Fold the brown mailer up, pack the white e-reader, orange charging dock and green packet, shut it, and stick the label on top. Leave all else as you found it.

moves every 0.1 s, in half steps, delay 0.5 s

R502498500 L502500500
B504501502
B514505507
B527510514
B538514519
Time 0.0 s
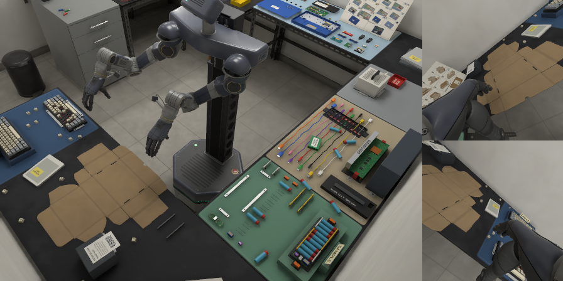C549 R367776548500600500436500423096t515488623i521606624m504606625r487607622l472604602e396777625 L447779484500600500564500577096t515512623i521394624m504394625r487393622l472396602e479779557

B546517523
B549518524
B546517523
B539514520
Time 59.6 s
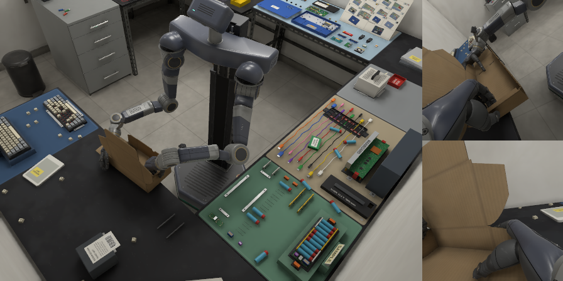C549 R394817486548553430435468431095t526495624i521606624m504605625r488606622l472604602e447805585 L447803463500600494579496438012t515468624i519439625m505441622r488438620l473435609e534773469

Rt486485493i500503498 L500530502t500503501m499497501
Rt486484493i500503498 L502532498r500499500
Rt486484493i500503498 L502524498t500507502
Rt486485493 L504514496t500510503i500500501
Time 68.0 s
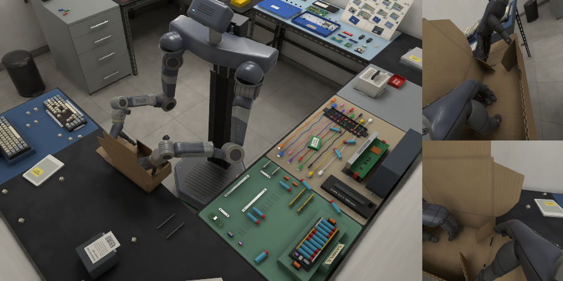C549 R397811506544582463436499423096t517487623i521605624m504606625r488605622l472602603e445805588 L433818473503600500599497487029t515475624i521431625m504431625r488432621l473430609e532783478

R538518551491504537500t500506501i500496500m500496500r500496500l500501500
R538520551491504535500t500494498i500502499m500498500r500498500
R536520551491504535500i500499499m500496500r500497500l500498501e613452467 Li500497502
R536520551491504535500i500500499m500496500e599448464
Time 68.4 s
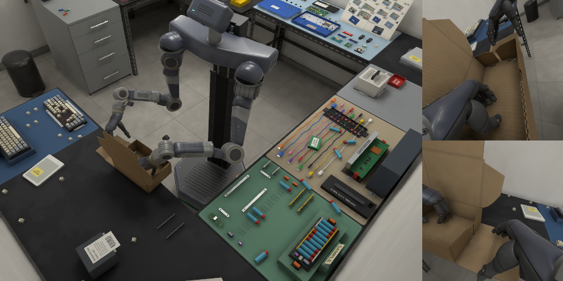C549 R395813522522589460439481423087t515499626i521598626m504603625r488602622l472598606e463806588 L433818473503600500599497487028t515475624i521431625m504432625r487432621l473430609e532783478

R529516540494504530500t500499499m500496500 Li500498501
R513510519t500507501i500497500m500498500
R502504504t500501500i500501500m500499500
Ri500501500m500499500
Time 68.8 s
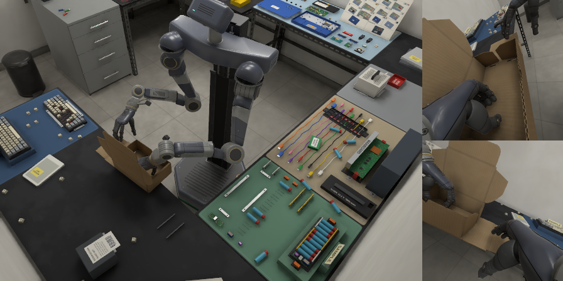C549 R402817533495589454445459428085t515499626i521597626m504600626r488598622l473597606e491798582 L433818473503600500599497487028t515475624i521431626m504432625r487432621l473430609e532783478

Li501499501
R502508498494500504500
R506528496483504507500 L508524503
R508544497475508510500 L508526503
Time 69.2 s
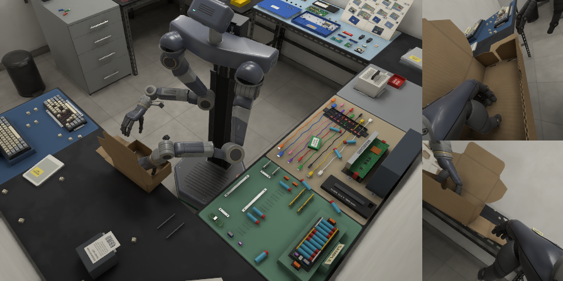C549 R406819538482586452449450430081t515500625i521595626m504597626r488597622l472597606e500792578 L434818473502600500599498487028t515475624i521431626m504432625r487432621l473430609e532783478

R508550497473510512500 L508528503i500498500
R508550495473510510500 L508530503
R507554490475508510500
R503552482479506510500 Li500498501
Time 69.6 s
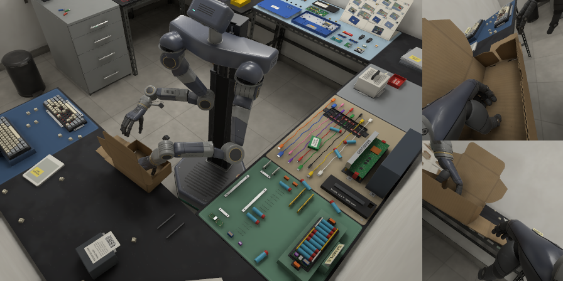C549 R406822538480582447450445433083t515498625i521596626m504596626r488597622l472597606e502791577 L433818473502600500599498487028t515475624i521432626m504432625r488432621l473430609e532783478

R496546476483506507500
R490532471490502503500 Lm500499501
R484514471
R484502477
